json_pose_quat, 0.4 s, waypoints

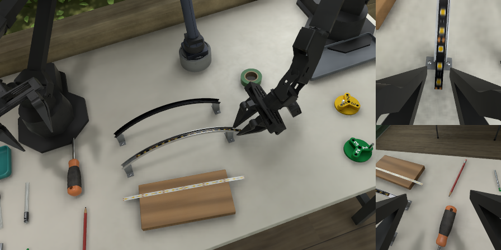R 261 -437 197, 73 30 -61, 31 -95 -9, 66. L 306 18 26, 0 -69 -73, -100 0 0, 24. Camera 715 -185 747, -55 9 -83, 31 94 -10
{"right": {"position": [0.261, -0.437, 0.197], "rotation": [0.111, -0.890, -0.123, -0.426], "gripper": 0.066}, "left": {"position": [0.306, 0.018, 0.026], "rotation": [0.263, 0.656, -0.658, 0.260], "gripper": 0.024}}

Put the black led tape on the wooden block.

{"right": {"rotation": [0.111, -0.890, -0.124, -0.425]}, "left": {"position": [0.306, 0.017, 0.026], "rotation": [0.263, 0.652, -0.661, 0.262], "gripper": 0.011}}
